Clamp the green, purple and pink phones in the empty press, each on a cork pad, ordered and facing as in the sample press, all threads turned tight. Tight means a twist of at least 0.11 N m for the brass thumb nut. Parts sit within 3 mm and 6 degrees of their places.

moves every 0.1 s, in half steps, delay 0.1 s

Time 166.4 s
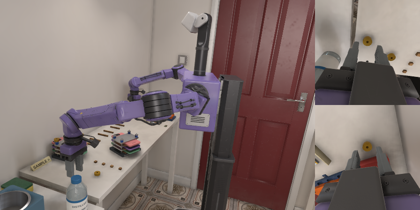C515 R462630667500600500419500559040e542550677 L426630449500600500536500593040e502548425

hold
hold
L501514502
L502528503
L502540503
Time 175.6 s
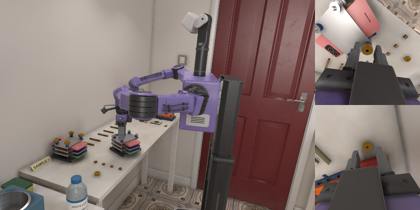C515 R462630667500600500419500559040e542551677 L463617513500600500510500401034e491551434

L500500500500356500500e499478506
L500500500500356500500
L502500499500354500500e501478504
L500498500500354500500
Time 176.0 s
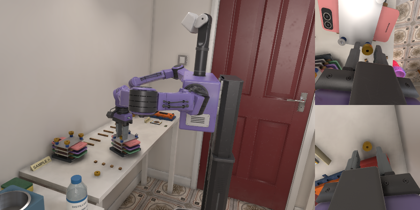C515 R462630667500600500419500559040e542551677 L463617513500600500575500433034e491547435

L500498500500354500500e500476507
L500498500500356500500
L500500500500356500500e500476507
L502500499500356500500
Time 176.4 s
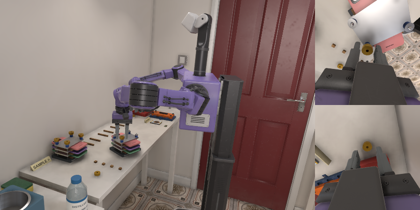C515 R462630667500600500419500559040e542551677 L463617513500600500597500522034e491543436

L502500499500354500500e501474509
L500500500500354500500
L500500500500356500500e501472512
L500500500500356500500
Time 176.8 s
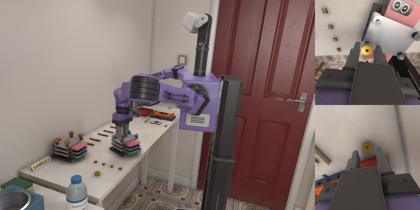C515 R462630667500600500419500559040e542551677 L463617513500600500548500588034e491538437

L500500500500356500500e502468513
L500500500500354500500
L500498500500354500500e504466517
L500498500500362500500
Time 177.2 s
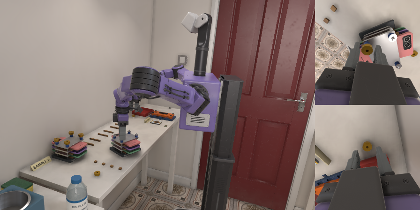C515 R462630667500600500419500559040e542550677 L463617513500600500466500594034e491532440

L500498500500402500500
hold
L502500499500482500500
L500500500
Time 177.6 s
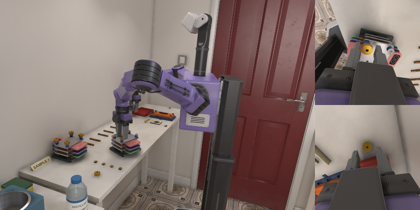C515 R462630667500600500419500559040e542551677 L463617513500600500423500564034e492527442

hold
hold
L500500500500546500486e498518489
L500500500500594500500
L500500500500630500500e495540479
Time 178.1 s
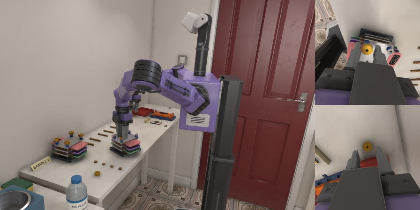C515 R462630667500600500419500559040e542551677 L463617513500600500423500564032e492528442

L500500500500642500500
L500500500502644499494e498540479
L500500500502644499500
L500500500500644500500e499536484
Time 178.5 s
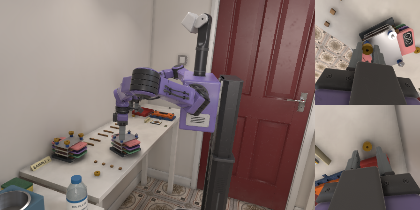C515 R462630667500600500419500559040e542551677 L463617512500600500495500600025e491534439

L500500500500646500500
L498500501500646500500e496536491
L498500501500646500500
L499500503500644500500
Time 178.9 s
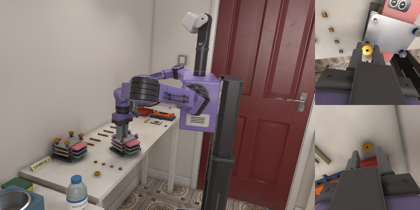C515 R462630667500600500419500559040e542551677 L463617512500600500572500570025e491539437

L501500502500644500500e498528494
L501500502500644500500
L501500502502646499500
L501500502502646499500e499528496
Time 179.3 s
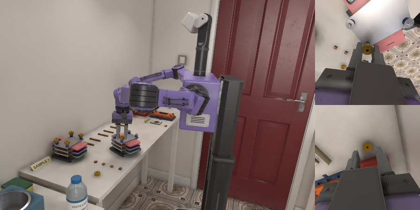C515 R462630667500600500419499559040e542550677 L463617512500600499600500504025e491544435

L501500502502646499500
L501500502500646500500
L501500502500646500500e499528496
L501500502500646500500
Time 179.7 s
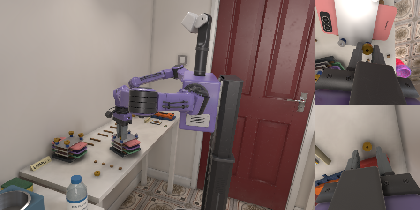C515 R462630667500600500419500559040e542550677 L463617512500600500561500421025e491548435

L501500502500644500500
L501500502500644500500e501522497
L501500502500644500500
L503500501500646500500e500526500
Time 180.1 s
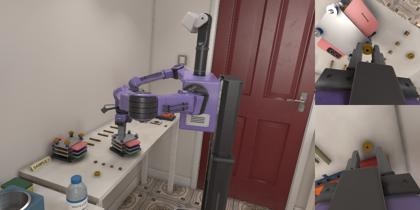C515 R462630667500600500419500559040e542550677 L463617512500600500481500402025e491552434

L502500499500646500500
L502500499500646500500
L502500499500638500500e499522498
L502500499500598500500
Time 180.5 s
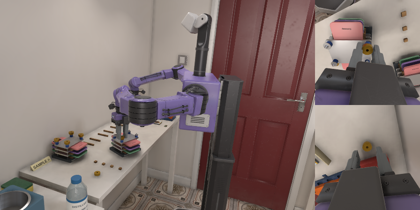C515 R462630667500600500419500559040e542551677 L463617513500600500414500449025e491556434

L500500500500552500500
hold
hold
hold
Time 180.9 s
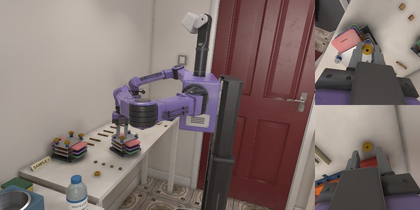C515 R462630667500600500419500559040e542551677 L463617513500600500401500490025e491558433

hold
L500500500500454500510
L500500500500406500509e498490501
L500500500500372500500
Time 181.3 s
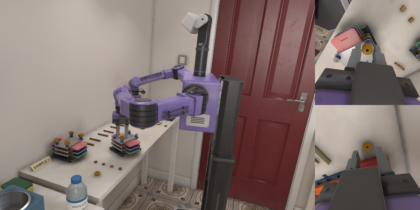C515 R462630667500600500419500559040e542551677 L463617513500600500403500478035e491558433

L500500500500360500500
L502500499500356500500
L500500500500354500500e500480500
L500500500500354500500
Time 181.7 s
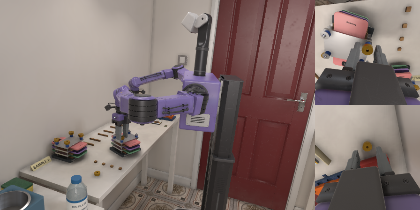C515 R462630667500600500419500559040e542550677 L463617513500600500449500414034e491554434

L500500500500356500500
L500498500500356500500e499478503
L500498500500356500500
L502500499500354500500
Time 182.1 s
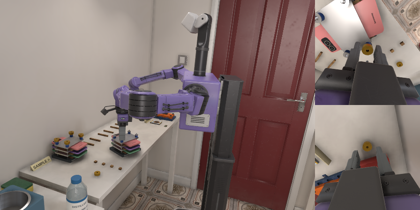C515 R462630667500600500419500559040e542551677 L463617513500600500530500405034e491550434

L500500500500354500500e501478502
L500500500500354500500
L500500500500356500500e501478504
L500500500500356500500
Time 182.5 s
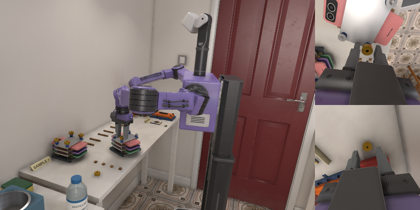C515 R462630667500600500419500559040e542551677 L463617513500600500592500460034e491547435

L500500500500356500500e500474507
L500498500500354500500
L500498500500354500500e502476503
L502500499500354500500
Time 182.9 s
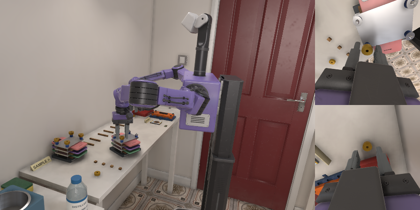C515 R462630667500600500419500559040e542551677 L463617513500600500591500542034e491542436

L502500499500356500500e501474509
L500500500500356500500
L500500500500356500500e502470511
L500500500500354500500
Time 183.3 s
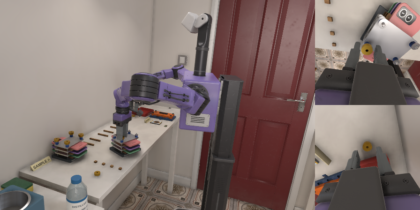C515 R462630667500600500419500559040e542550677 L463617513500600500529500596034e491537438

L500500500500354500500e503468512
L500498500500354500500
L500500500500364500500e505466514
L500500500500402500500
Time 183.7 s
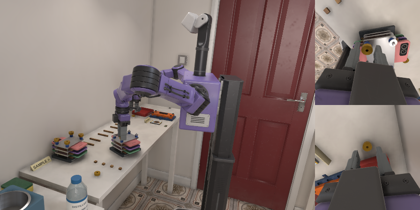C515 R462630667500600500419500559040e542551677 L463617513500600500448500585034e492531440

hold
hold
hold
hold
